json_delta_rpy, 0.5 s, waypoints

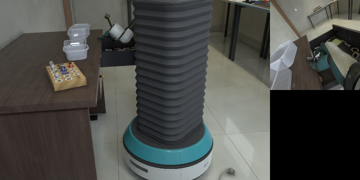R 33 -510 744, 20 -85 -48, -97 -23 1, 16, tips 15 25 125, 15 69 126, 6 44 74, -10 40 66, -22 39 60. Base. Camera 1106 797 1141, -65 -63 -42, -68 73 -3

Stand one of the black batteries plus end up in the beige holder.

{"arm": {"position": {"x": 0.0, "y": 0.0, "z": -4.0}, "rotation": {"roll": -0.4, "pitch": -0.2, "yaw": 0.0}, "grip": 0.00, "thumb": {"thumb_x": 0.1, "thumb_y": 12.2, "thumb_z": -2.8}, "index": {"index_x": 2.1, "index_y": -13.8, "index_z": -3.1}, "middle": {"middle_x": 0.0, "middle_y": 0.0, "middle_z": -3.0}, "ring": {"ring_x": 0.0, "ring_y": 0.0, "ring_z": -3.0}, "little": {"little_x": 1.0, "little_y": 0.0, "little_z": -3.0}}, "base": {"forward": -0.1, "left": 0.1, "turn_left": 0.0}}
